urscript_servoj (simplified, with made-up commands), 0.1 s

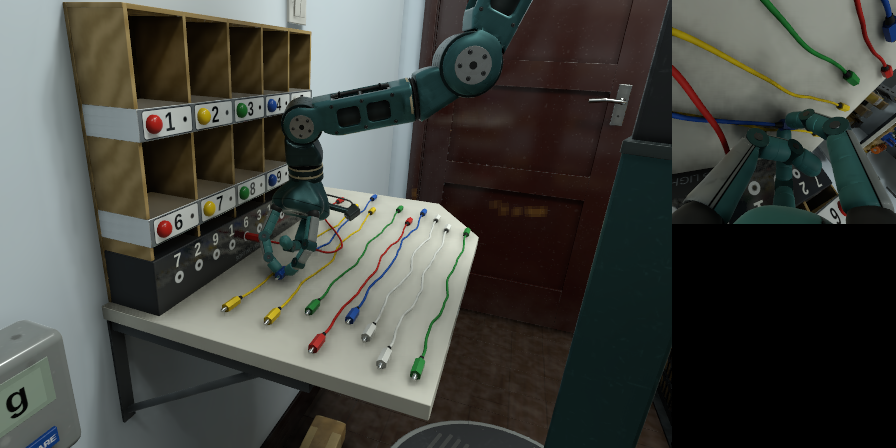R joints -39 13 63 -9 -80 -69, 342 279 20, -17 49 -86, -28 81 52, 20, tips 0 29 105, 10 6 149, -12 7 151. Torso joints 819. Base. Camera -150 751 353, 60 -72 -35, -76 -65 4
servoj([-0.6725, 0.2346, 1.1017, -0.1504, -1.3900, -1.2036])
rq_move(221)
set_thumb([0.000, 0.029, 0.105])
set_index([0.010, 0.006, 0.149])
set_middle([-0.012, 0.007, 0.151])
set_torso([0.819])
set_base([0.000, 0.000, 0.0000])

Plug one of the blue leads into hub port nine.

servoj([-0.6932, 0.2281, 1.1800, -0.1463, -1.4881, -1.0653])
rq_move(226)
set_index([-0.010, -0.006, 0.134])
set_middle([0.009, -0.005, 0.136])
